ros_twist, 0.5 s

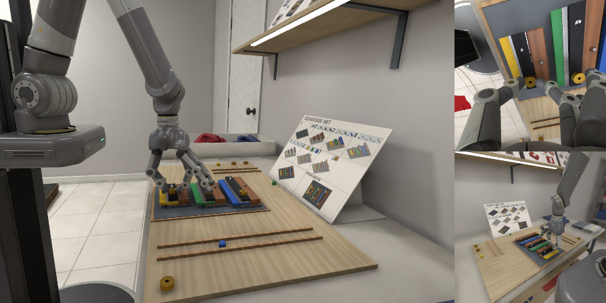R 407 -91 74, 5 0 -100, 98 -18 5, 19, tips 0 -22 176, 30 110 169, 0 20 178, -30 109 168. Base. Camera 449 -776 341, 16 96 -23, 99 -16 4

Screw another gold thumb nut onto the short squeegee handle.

twist: {linear: {x: 0.000, y: 0.002, z: 0.000}, angular: {x: 0.01, y: 0.00, z: -1.86}}
gripper: {position: 0.004}
thumb: {thumb_x: 0.000, thumb_y: 0.000, thumb_z: 0.000}
index: {index_x: 0.000, index_y: 0.000, index_z: 0.000}
middle: {middle_x: 0.000, middle_y: 0.000, middle_z: 0.000}
ring: {ring_x: 0.000, ring_y: 0.000, ring_z: 0.000}
cmd_vel: {linear: {x: 0.000, y: 0.000}, angular: {z: 0.000}}
